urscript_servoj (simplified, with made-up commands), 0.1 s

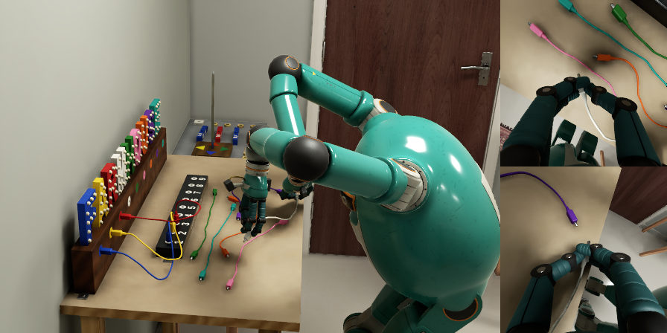R joints 147 26 -111 122 118 -91 -101, 314 -123 887, 5 -71 -71, -88 -36 31, 0, tips 0 -6 144, 12 -3 142, -12 14 147. L joints 140 76 -101 127 -78 82 14, 426 204 936, 10 15 -98, 48 -87 -8, 0, tips 0 9 145, 12 1 143, -12 -13 147. Torso joints 385. Base. Camera 308 1719 1744, 7 -92 -39, -100 -9 3
right: servoj([2.5592, 0.4547, -1.9402, 2.1245, 2.0553, -1.5876, -1.7685])
right: rq_move(255)
right: set_thumb([0.000, -0.006, 0.144])
right: set_index([0.012, -0.003, 0.142])
right: set_middle([-0.012, 0.014, 0.147])
left: servoj([2.4391, 1.3270, -1.7674, 2.2102, -1.3556, 1.4385, 0.2405])
left: rq_move(255)
left: set_thumb([0.000, 0.009, 0.145])
left: set_index([0.012, 0.001, 0.143])
left: set_middle([-0.012, -0.013, 0.147])
set_torso([0.385])
set_base([0.000, 0.000, 0.0000])

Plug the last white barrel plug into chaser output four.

right: servoj([2.6308, 0.5548, -1.8855, 2.1423, 2.0846, -1.6096, -1.8064])
right: set_thumb([0.000, 0.018, 0.128])
right: set_index([0.012, -0.015, 0.134])
right: set_middle([-0.012, -0.017, 0.130])
left: servoj([2.4583, 1.3542, -1.7421, 2.2053, -1.3487, 1.4328, 0.1904])
left: set_thumb([0.000, -0.001, 0.140])
left: set_index([0.012, 0.003, 0.142])
left: set_middle([-0.012, 0.006, 0.139])
